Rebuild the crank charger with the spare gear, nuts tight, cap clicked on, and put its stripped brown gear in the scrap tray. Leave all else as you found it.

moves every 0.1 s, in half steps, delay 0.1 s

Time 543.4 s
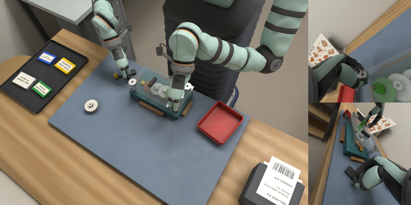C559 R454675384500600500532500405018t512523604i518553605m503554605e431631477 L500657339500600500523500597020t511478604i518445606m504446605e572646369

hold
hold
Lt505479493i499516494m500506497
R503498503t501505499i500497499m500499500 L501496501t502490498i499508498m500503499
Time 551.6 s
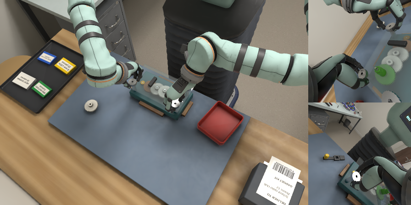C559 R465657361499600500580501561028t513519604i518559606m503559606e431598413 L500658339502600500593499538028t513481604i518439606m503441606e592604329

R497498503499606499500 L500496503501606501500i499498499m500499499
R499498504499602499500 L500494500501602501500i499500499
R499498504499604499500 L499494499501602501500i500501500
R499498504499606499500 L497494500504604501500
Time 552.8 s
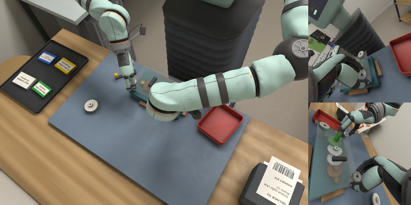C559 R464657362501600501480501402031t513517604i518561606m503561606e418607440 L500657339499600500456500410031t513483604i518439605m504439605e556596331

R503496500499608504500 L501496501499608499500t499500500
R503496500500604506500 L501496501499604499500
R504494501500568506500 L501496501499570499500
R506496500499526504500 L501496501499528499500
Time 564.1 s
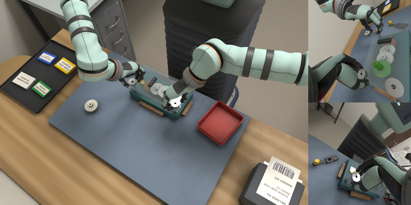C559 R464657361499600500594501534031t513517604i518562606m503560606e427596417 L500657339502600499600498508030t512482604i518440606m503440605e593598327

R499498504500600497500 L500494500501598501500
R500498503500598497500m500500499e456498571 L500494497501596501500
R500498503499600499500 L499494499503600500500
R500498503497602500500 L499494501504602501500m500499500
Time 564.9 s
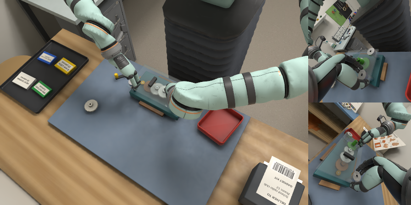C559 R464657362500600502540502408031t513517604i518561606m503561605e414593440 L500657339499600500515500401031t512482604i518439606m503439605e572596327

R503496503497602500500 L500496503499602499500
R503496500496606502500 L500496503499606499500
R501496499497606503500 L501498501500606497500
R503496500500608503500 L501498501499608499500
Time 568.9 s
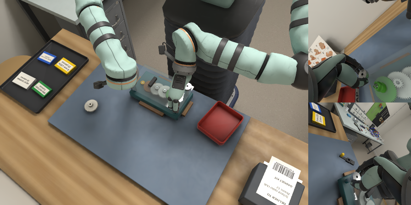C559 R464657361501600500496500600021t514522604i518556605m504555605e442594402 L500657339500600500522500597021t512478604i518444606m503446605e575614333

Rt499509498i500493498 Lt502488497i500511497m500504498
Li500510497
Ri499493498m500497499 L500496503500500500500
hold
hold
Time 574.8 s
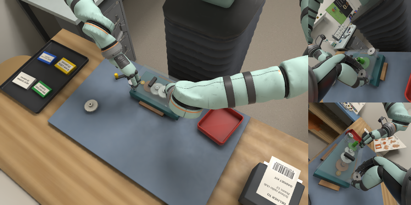C559 R464657362498600500577502436020t512523604i519556606m503555605e415591436 L500657339501600499559499419021t513477604i518443605m504444605e583594326

R500496503500398497500 L501498499500400500500
R501496501501402499500t503516496m501493498 L503498500499402501500
R501496501500406500500 L503498503499408501500e527506503
R500496503500408500500 L502498504499410501500t499486495
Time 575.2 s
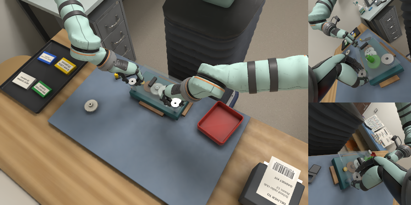C559 R464656362501600500599499517021t512522605i519556606m503555605e423595423 L500657339501600500600499491021t513477604i518443605m504444605e592591325

R500496503500404503500 L501498501499404501500
R500496503500398503500t502512497i499490497m500496498 L501498501497396500500
R500496503500394503500 L501498501497392500500
R500496503500394503500t502515496i499488496m500495498 L501498499497392500500
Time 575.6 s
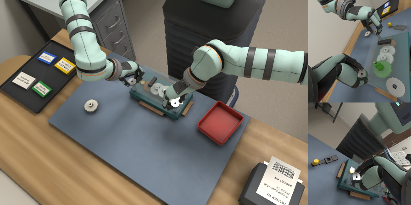C559 R465656362501600500566500575021t513522605i518556606m503554605e435594408 L500657339501600502584499555021t513476604i518443605m504444605e588603328

R500496503500394503500t502516495i499487496 L503498500496394499500
R500496503500404503500t502517495 L501496501494404497500
R499496501500444503500t502515496i499488497 L501496501496444499500
Rt501512497i499490497m500496499
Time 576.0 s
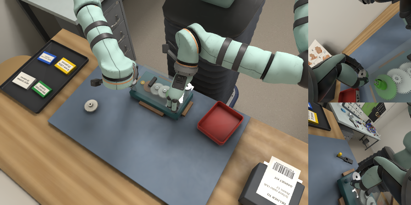C559 R464656362501600500497500600021t514522605i518556606m503554605e442593402 L500657339499600500523500597021t513477604i518444605m504445605e575612333

Rt502514496i499488496 L501496501499498499500
Rt502515496i499487496
Rt502517495i500486496m501495498
L501496501500500500500
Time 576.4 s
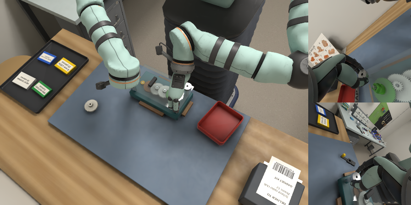C559 R464656362500600500496500600021t514522605i517556606m503554606e442593402 L500657339500600500522500598021t513478604i518444605m504445605e574612333

hold
hold
hold
Rt501514496i499489496m500496498 Lt499488497i500509497m500504498
R500496503499510501500t500505499i500496499m500498499 L503496500500510500500t500495499i500503499m500502499
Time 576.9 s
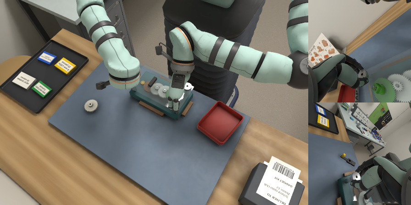C559 R465656362500600500496500600021t514522605i518556606m503554606e443593402 L500657339500600500522500598021t513478604i518444605m504445605e574612333

R500496503499548501500t500499500i500501500m500501500 L504498501500546500500t500501500i500499500m500499500
R500496503500588500500m500501500 L503498503500586500500t500501500i499498500m500498500
R501496501500604500500t501499500i500502500m500502500 L503496503500606500500t499502500i499498500m500498500
R499498501500608500500t501498500i500503500m500502500 L500496503500610500500t499502500i500498500m500497500e569442479
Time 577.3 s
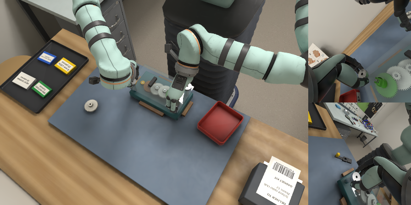C559 R465656362499600500539500592024t513520605i519557606m503556606e437594406 L500657339501600500561499579025t514479604i518442605m504443605e586606330

R499498504499610499500t501495500i500506500m500506500 L500496503500610500500t500503500i500498500m500497500
R499498504499610499500t500496500i499504500 L500496506501610501500t500502500
R497498503499604499500t500498500 L500494506503604503500i500499500
R499496501499598499500t499501500i499499500m500501500 L500492500503596503500
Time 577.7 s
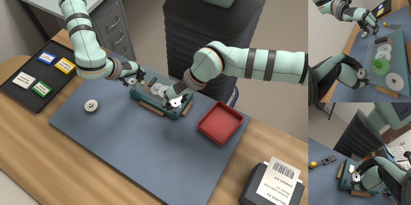C559 R464656361499600500596501527033t513516605i518562606m503561606e425596421 L500657339502600500600498500030t513482604i518439605m503439605e592593326

R500496503500600497500i500499500 L498494496500596503500
R500498503500602497500e458490568 L497494497500600503500
R500498503499604499500i500499500 L499494501503602503500
R500496503497604500500i500500499 L497494503503602503500
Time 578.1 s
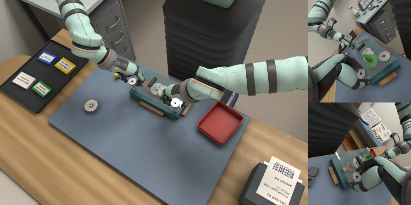C559 R464657362498600501588502453032t513517605i518561606m503561606e416593435 L500657339501600499573499432030t513482604i518439605m504440605e585592325

R502496504497600497500 L497494503501600501500m500499500
R504496504497594497500e494520533 L499496501500598500500
R506494503497594497500 L499496501500598500500
R503494500497602497500 L500496503500602500500
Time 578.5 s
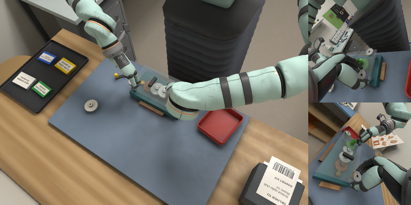C559 R464657362499600502534502406032t513517605i518561605m503561606e414595441 L500656339500600500507500400031t513482604i518439605m503439605e567595327

R503496500497608500500 L501498501499606501500
R503496500496610502500 L500496500499606501500t499501500
R503494500496610502500 L500496500499608499500
R504494501499608501500 L500496500497608500500
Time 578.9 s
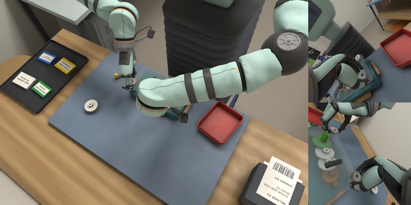C559 R464656362500600501454501411032t513517605i518562605m503561606e421608435 L500657339500600501433500426031t513482604i518439605m503439605e551593333

R504496501499594501500 L500496503497594500500
R506496500497554503500 L500498503499554499500
hold
L501496501500502500500
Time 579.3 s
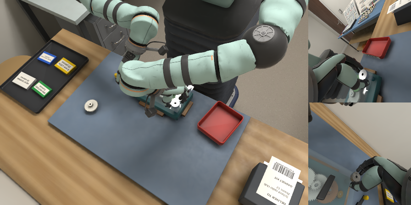C559 R464656362500600500421500439032t513517605i518562605m503561606e429614428 L500657339500600500408500462032t513483604i518439605m503439605e546593335

hold
Rt500505500i500497500m500495500 Lt500496500i500505500m500503500
R501498501500502500500t500506500i500496500m500494500 L501498499t500495500i500506500m500504500
Ri500496501m500494500 Lm500504500
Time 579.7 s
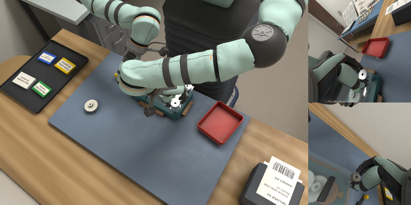C559 R464656362500600500420500439026t513520605i518559605m503558606e429614428 L500657339500600500408500462027t512480604i518442606m504441605e546593335

Rt500501499i500496500m500494499 Lt500499500i500506500m500504500
Ri500495500m500494500 Lt500501500i500501500m500504500
Rt500504499i500497499m500498499 Lm500504500
R501496501500486500500t501511498i500494499m500498499 L501496501500488500500t501499500i500504499m500499500
R503496503501446499500t502517496i499491498m501496498 L501496501499448501500t501492498i500508498m500501499
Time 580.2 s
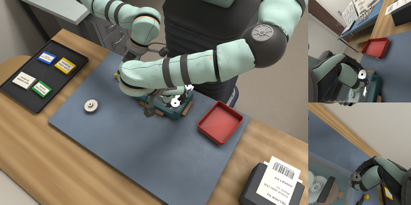C559 R464656362500600500423500436022t513521604i518557606m503555606e428614428 L500656339500600500409500458025t512481605i518443606m503444605e546593335

R503498503500410500500t501519495i499490497m501495498e447458551 L501498501499410501500t502486497i500512497m500504498
R501498501499394499500i499489496m501494497 L501498501500396500500t501484496i499512496m500506498
R501496501500392497500 L501496501501394501500t501487497i499511497
R502496504501392499500i500489497 L501496501501394501500t502486496i499512496e574506473
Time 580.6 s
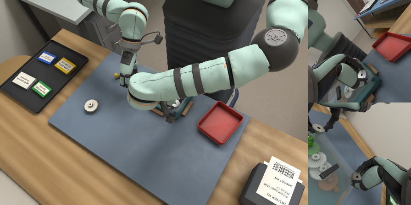C559 R464656362500600501477501403021t513523604i517556605m503555605e418604439 L500657339501600499453500412021t512478604i518445606m503445605e557594330

R502498504499394499500m500493498 L501496501501396501500t502485496
R500496503500396497500 L501496501500400503500
R499496501500402497500 L501498501500402503500
R500496500499404499500 L503498500501402501500e580492490
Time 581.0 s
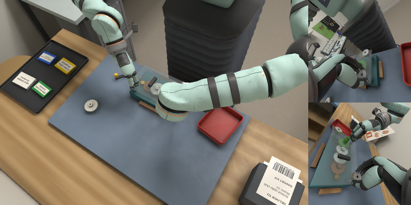C559 R464656362499600501554502416020t512524604i518557605m503556606e414591439 L500656339501600499529499404020t512478604i519445606m503445605e575595326

R500496500499400499500 L501498499500400500500
R500496500500398497500 L501498499497400500500
R501496501501398499500 L501498499499400501500
R503496500501402499500 L503498500500404503500e531482499
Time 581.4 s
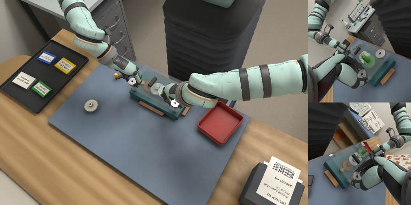C559 R464656362499600499599500486020t512523604i518557606m503555606e419595429 L500656339502600500592498461020t513477604i519445606m503445605e588588325

R503496500503408500500 L503498503500412503500e530524506
R503496503501408501500 L503498503499410501500
R503496503500400503500 L504498501497400500500
R503496503500394503500 L503496500497394500500
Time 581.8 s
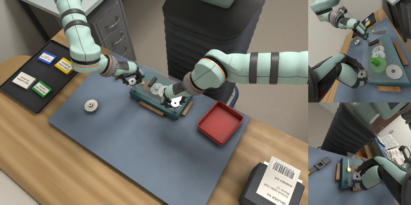C559 R464656362501600500583500556020t513523604i518556606m503555606e429595414 L500656339501600501595498531020t513477604i519445606m503445605e592596326

R503496503500394503500 L503494500496392502500i498514496
R503496503500394503500 L501494501496394502500
R503496503500394503500 L501492501497394500500
R501496501500414503500 L501492501496414499500
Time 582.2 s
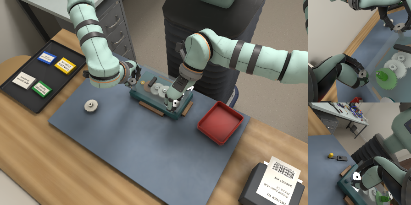C559 R464656361501600500516500599020t513523605i518556605m503555606e440593404 L500656339500600501542499591020t514478604i519445606m503446605e579608330

R500496503500456503500 L501492501496458499500
hold
hold
hold
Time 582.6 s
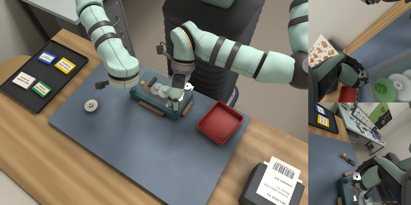C559 R464656361500600500496500600020t513523605i518556605m503555606e442593402 L500656339500600500524500597020t513478604i519445606m503446605e574610332

L501496501500500500500
hold
L503496503
hold
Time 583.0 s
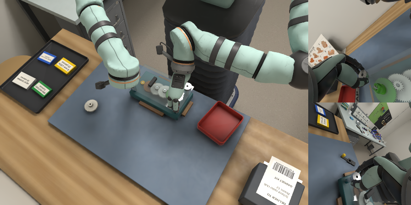C559 R464656361500600500496500600020t513523605i518556605m503555606e442593402 L500656339500600500524500597020t513478604i519446606m503446605e574610332

hold
L500496503500500500500
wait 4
Lt500485496m501504499
hold
hold
Rt501512497i499492498m501495498 L503494503t500489497i498509497m500503499
R500496503500508500500t500503499i500498499m500499499 L504492501500508500500t500497499i499503499m500501499
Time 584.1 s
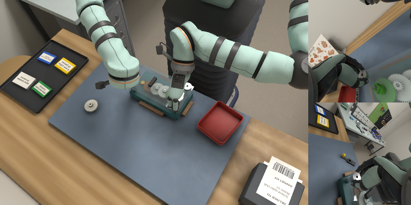C559 R464656361500600500496500600020t513523605i518556605m503555606e442593402 L499656339500600500524500597020t512478604i519446606m504445605e574610332

R502496504500546500500t500499500i500501500m500501500 L504494501500546500500t500501500i500499500m500499500
R502496504500586500500t500499500i500501500m500501500 L503494503500586500500t500501500m500498500
R501496501500602500500t501499500i500502500m500502500 L503494503500604500500t499502500i500499500m500498500
R501496501500606500500t501498500i500503500m500503500 L503494503500608500500t499502500i500499500m500497500
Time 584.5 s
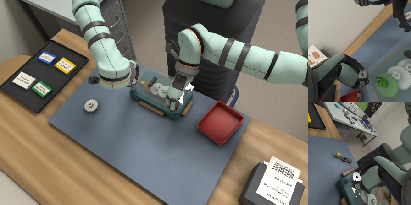C559 R464656362499600500540500592024t512520605i518558606m503556606e437594407 L500656339501600500563499578025t513480604i519443606m503444605e586605329

R500498503499608499500t501496500i500505500m500506500 L502496504500608500500t500504500i500495499m500496500e549440483
R499498504499608499500i500504500m500504500 L500496506501608501500t500502500i499496499
R499496504499602499500t500498500i500501500 L500494503503602503500m500497500
R499496501499596499500 L500494500501594501500m500499500
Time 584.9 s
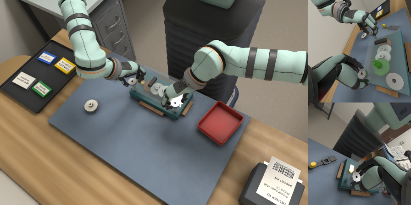C559 R465656362499600500594501535032t513517605i518562606m503561606e424596421 L500656339502600499600498507032t513483604i519438605m503439605e592592325

R499498501499596499500t500501500i499499500 L500494497501594501500i499501500
R500498503499600499500e460490569 L499494499503598500500
R500496503499604499500 L499496501501602501500
R500498503499606499500 L499496504501606501500
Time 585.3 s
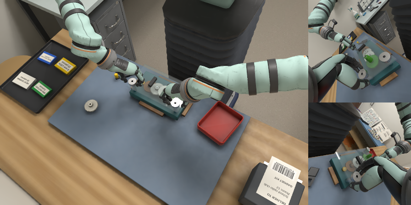C559 R464656362498600501592502461031t513517605i518561606m503561606e416594435 L500656339501600499579498439032t513483604i518438605m503439605e585591325

R503496503497602497500e483482536 L499496504503604500500
R506496505497598497500e495524531 L499494501501600499500
R506496503499598499500e506554522 L500496503500600500500
R503496500497604500500 L500498503500604500500
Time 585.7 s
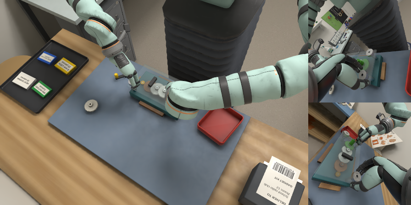C559 R464657362500600502530502405031t513518605i517561606m503561606e414597442 L500656339500600500503500400032t513483604i517439605m503439605e567594327

R503494500496608502500 L500496503499606499500
R503496500497608503500 L501496501499606499500
R503496500497608503500 L501496501499606499500
R504496498497608503500 L501496501499608499500
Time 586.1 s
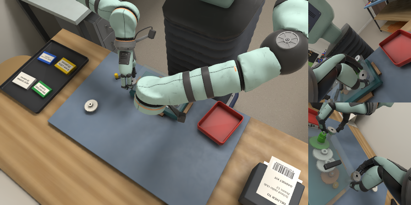C559 R464656362501600501450501413031t513518605i517561606m503561606e422610435 L500656339499600500430500429032t513483604i517439605m503439605e550592332

R506494500499586504500e552536444 L501496501499588499500
R506494500499542504500 L501496501499544499500
R503496500500512503500 L500496503499512499500
L500498503
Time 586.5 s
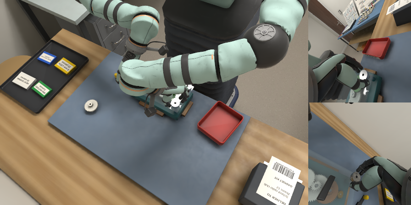C559 R464656362500600500421500439031t513518605i517561606m503561606e429614428 L500655339500600500407500462032t513483604i517439605m503439605e546592335

hold
Rt500506500i500494500m501494500 Lt500495500i500505500m500505500
L503500500
Ri500494500m500494500 L503502500t500495500i500505500m500505500
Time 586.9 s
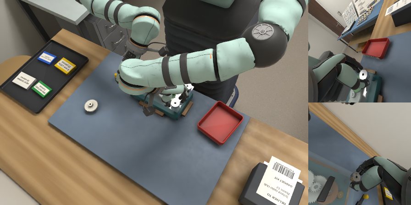C559 R464656362500600500420500439027t513520605i517559606m503559606e429614427 L500656339500600500407500462028t513481604i517441605m503441605e546592335

Rt500500499i500498500m500494500 Lt500501500i500506500m500505500
Rt500502499i500497499m500499499 Lt500501500i500501500m500505500
Rt501508498i500494498m500498498 L503498500t500499500i500502500m500501500
R503498503500482500500t501515496i500490497m500496497 L503498500500484500500t501492498i500505498m500501499
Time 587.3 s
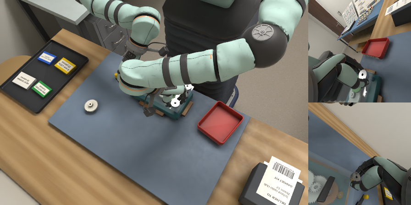C559 R464656362500600500422500438022t512521604i518556605m503555605e429614428 L500656339500600500408500460024t512481605i517444606m503445606e546592335

R503498503500444500500t502519495i500488497m500494498 L501498501500448500500t501486496i500509497m500502498
R501496501501414499500 L501498501500422500500t502482495i500511497m501505498
R501496501501404499500t501516496 L501498501499416501500
R503496503499402499500i499488496e455448548 L501496501499414501500t503484496
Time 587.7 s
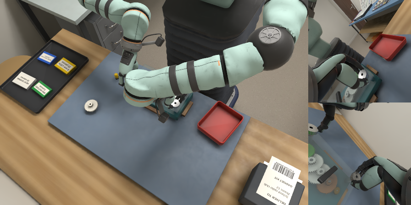C559 R464656362499600501474501403021t513523604i518556606m503555605e420608437 L500656339501600499444500417021t512478604i518444606m504445605e551593332

R503496503499402499500 L503496500501412501500m500505498
R503498503500402497500 L503498500501412501500i499511496
R503498503500402497500 L504496501500414503500
R502496504500404497500 L504494501500414503500
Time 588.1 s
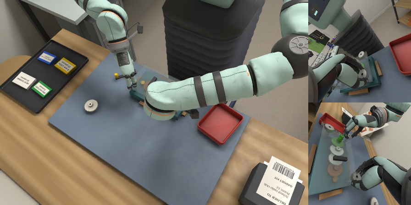C559 R464656362499600501539501408021t512523604i517557605m503555605e414595441 L500656339501600499500499400021t513478604i518444605m503445605e566595328

R500496503500406500500 L503492500501414501500e573496486
R500496500500404500500 L503492500501430501500
R501494501501402499500 L503494503500464503500
R503492503500404497500
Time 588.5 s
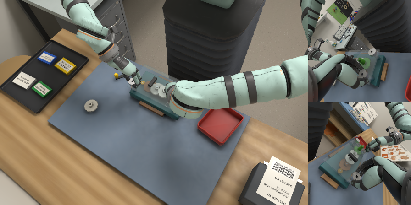C559 R464656362498600500590501457021t512523604i517557605m503555605e416593434 L500655339500600500547500411021t513478604i518444605m503445605e578594325

R503492503501402499500
R501492501501422499500
R503492503500462500500
L503496503
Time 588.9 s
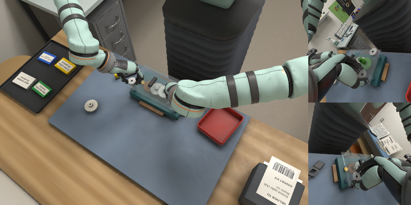C559 R465655362500600499599500511021t512523604i518557605m503555605e422596425 L500656339500600500547500412021t513478604i518444605m503445605e578594325

R500496503501498501500
hold
hold
R501498501
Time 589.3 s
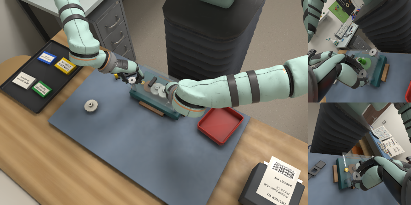C559 R464655362500600500599500511021t512523604i518557605m503555605e422595424 L500655339500600500547500412021t513478604i518444605m503445605e578594325

hold
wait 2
R500498503
R500496503500504500500 L501494501500498500500
R496488504500512500500 L500484500500490500500
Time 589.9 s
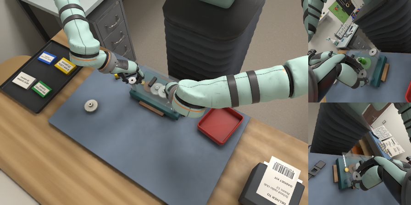C559 R464655362500600500599500511021t512523604i518557605m503555605e422595424 L500655339500600500547500412021t513478604i518444605m503445605e578594325

R490482507500518500500 L501478496500480500500
R478488512500526500500 L504478490500474500500
R471496517499532499500 L505484483500468500500
R467504518499534499500 L505494480500466500500
